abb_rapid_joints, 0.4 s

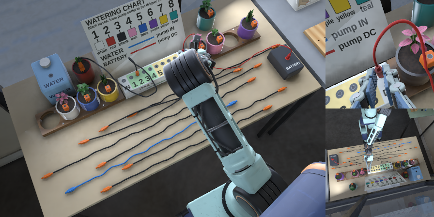R joints -15 55 -34 110 -31 -30 -130, 664 -142 114, 69 -15 -71, -20 -98 1, 13. Torso joints 435. Base. Camera 47 269 1200, 36 -18 -92, -45 -89 -1
MoveAbsJ [-14.9,54.8,-34.0,110.3,-30.8,-30.2,-129.9], vmax, fine, tool0;
g_MoveTo 13.5;
Set_torso [435.4];
Set_base [0.0,0.0,0.0];

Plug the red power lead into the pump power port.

MoveAbsJ [-14.4,57.1,-33.6,107.9,-30.2,-30.1,-129.5], vmax, fine, tool0;
g_MoveTo 0.2;
Set_base [-0.2,0.1,0.0];
